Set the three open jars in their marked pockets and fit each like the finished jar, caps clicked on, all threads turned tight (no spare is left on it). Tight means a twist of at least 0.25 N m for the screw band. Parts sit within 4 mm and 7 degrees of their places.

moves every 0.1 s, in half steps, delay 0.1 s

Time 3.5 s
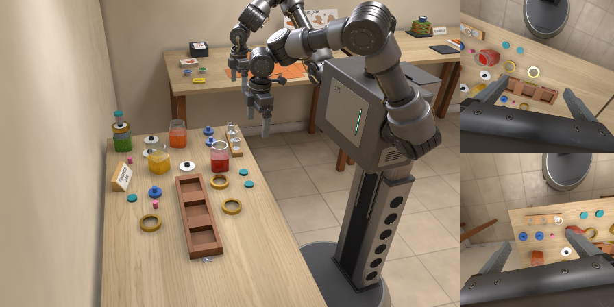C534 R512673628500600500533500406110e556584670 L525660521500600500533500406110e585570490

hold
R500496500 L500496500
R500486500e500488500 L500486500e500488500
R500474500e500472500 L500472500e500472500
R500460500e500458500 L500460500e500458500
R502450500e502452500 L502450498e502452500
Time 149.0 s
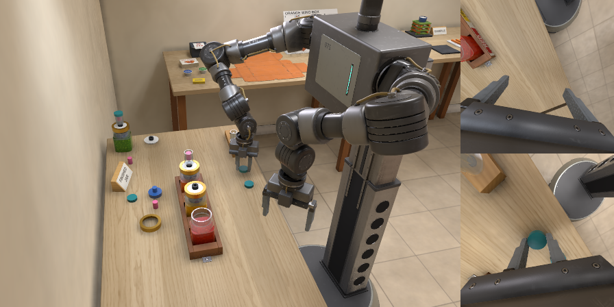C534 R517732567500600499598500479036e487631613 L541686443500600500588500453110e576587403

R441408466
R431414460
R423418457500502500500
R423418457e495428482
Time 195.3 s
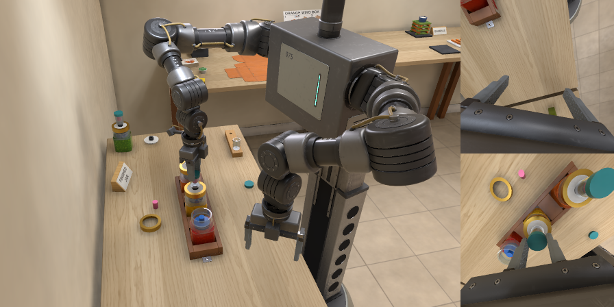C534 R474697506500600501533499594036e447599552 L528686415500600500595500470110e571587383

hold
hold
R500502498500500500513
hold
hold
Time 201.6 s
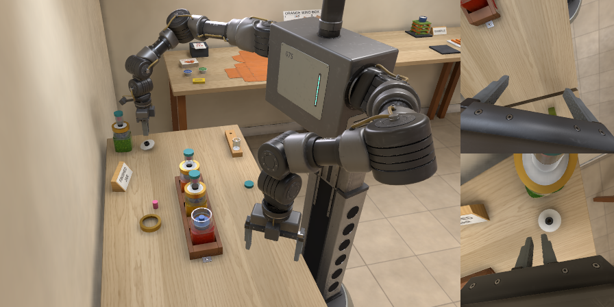C534 R416717599500600500490500599017e454613632 L528686415500600500595500470110e571586383

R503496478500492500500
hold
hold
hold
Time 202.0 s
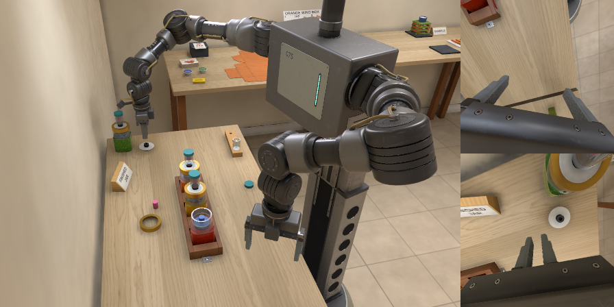C534 R416716596500600500486500599017e454613631 L528686415500600500595500470110e570586383

hold
R495504516500516500500
R493506536500532500533
R490510550500540500500
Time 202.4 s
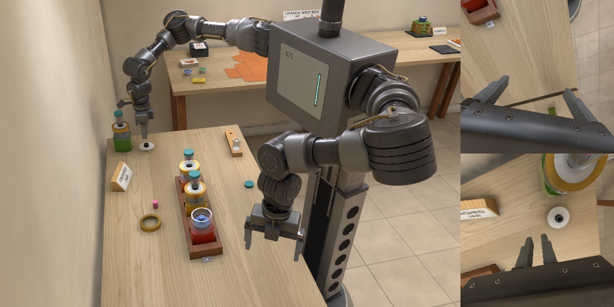C534 R415717599500600500496500600017e454614632 L528686415500600500595500470110e571586383

R488512552500542500500
R486514550500542500500
R488518548500540500500
R491528538500534500500
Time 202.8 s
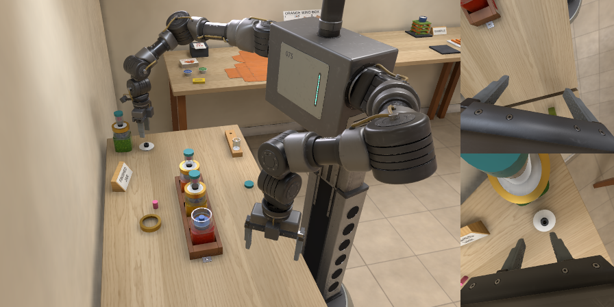C534 R413720609500600500524500597050e456616635 L528686415500600500595500470110e571586383

R495538530500526500500
R497528516
hold
hold
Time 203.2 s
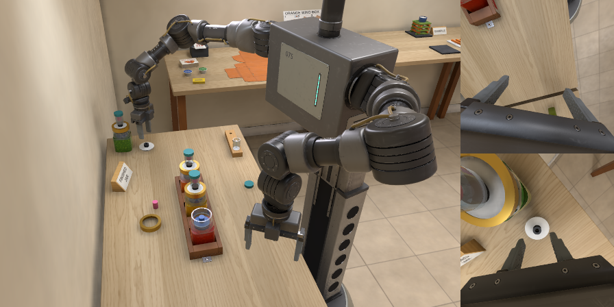C534 R412725613500600500535500594050e456619634 L528686415500600500595500470110e571586383

R500500500
hold
R500500500
R500510500
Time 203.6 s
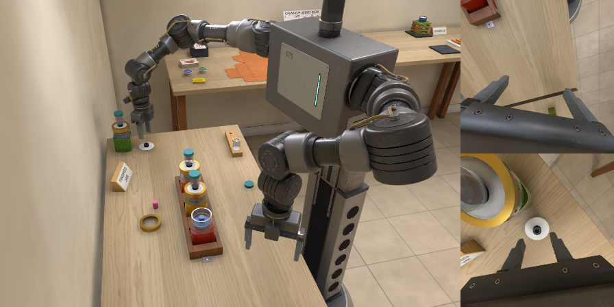C534 R412725613500600500535500594050e456619634 L528686415500600500595500470110e571586383

R500530500500496500500
R500550498500494500500
R500556498
R500552498
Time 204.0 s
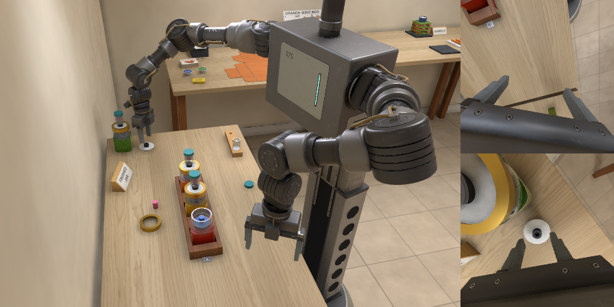C534 R412733613500600500532500595050e455623631 L528686415500600500595500470110e571586383

R500540500500498500500
R500524500500500502467
R502508502500506502500
R502500500500508500500
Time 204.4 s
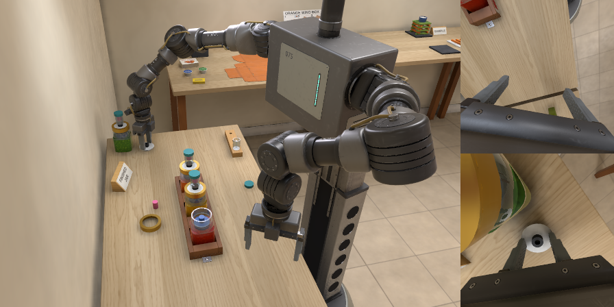C534 R412739613500600500533500594032e455627629 L528686415500600500595500470110e571586383

hold
R500500500500502500500
hold
R500500500500500500495
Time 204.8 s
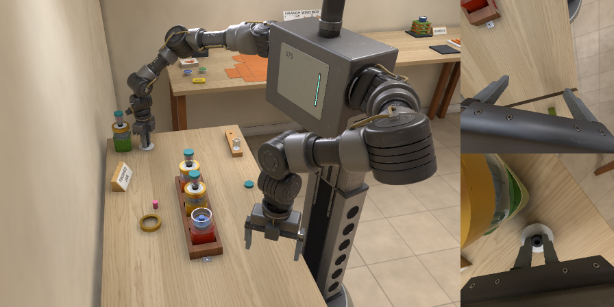C534 R412739613500600500535500594021e455627629 L528686415500600500595500470110e571586383

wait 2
R500468500
R500434496
R499406484500494500500e507438526
R501404464500486500500
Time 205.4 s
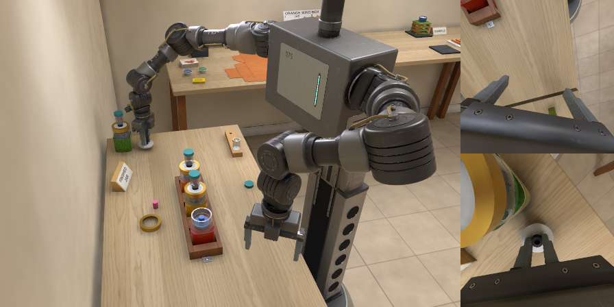C534 R412731612500600500535500594021e456621633 L528686415500600500595500470110e570586383

R502424430500476500500
R503454402500468498500
R506474386500462498500
R506480382500460500500
